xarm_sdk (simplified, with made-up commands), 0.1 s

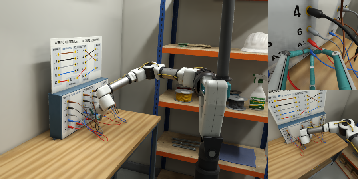R 699 -465 905, 41 -73 -54, -90 -25 -35, 15, tips 0 -21 200, 9 2 196, -10 1 196. Base. Camera 269 1229 1525, 10 -97 -24, -99 -11 5
arm.set_servo_cartesian([698.6, -464.7, 905.3, -147.4, -49.9, -100.6])
arm.set_gripper_position(71)
arm.move_thumb(0.0, -21.4, 199.8)
arm.move_index(9.3, 1.8, 195.7)
arm.move_middle(-10.3, 1.2, 195.8)
base.move(0.0, 0.0, 0.0)

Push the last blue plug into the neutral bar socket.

arm.set_servo_cartesian([702.9, -465.2, 905.7, -147.3, -50.0, -100.5])
arm.set_gripper_position(87)
arm.move_thumb(0.0, -21.5, 199.8)
arm.move_index(-12.0, -4.7, 186.4)
arm.move_middle(11.6, -4.8, 186.5)
base.move(0.2, 0.1, 0.0)
